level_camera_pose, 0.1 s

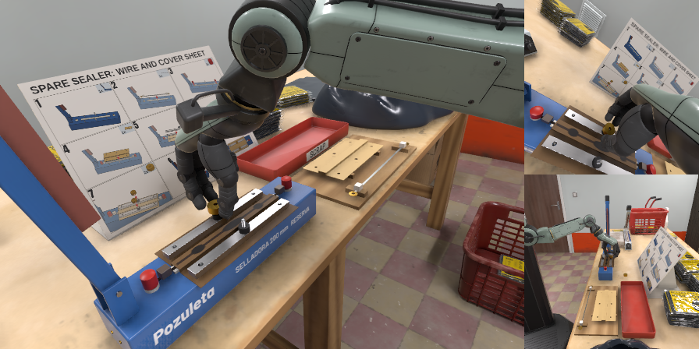R -91 253 393, -1 100 0, -69 0 72, 28, tips 19 33 149, 31 80 150, 9 80 150, -13 48 80. Base. Camera 352, -4 48 88, 100 9 0
R477563348499600500431500572028t500500500i500500500m500500500r500500500 B500500500

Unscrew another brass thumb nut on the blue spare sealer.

R477563348500600500453500589028
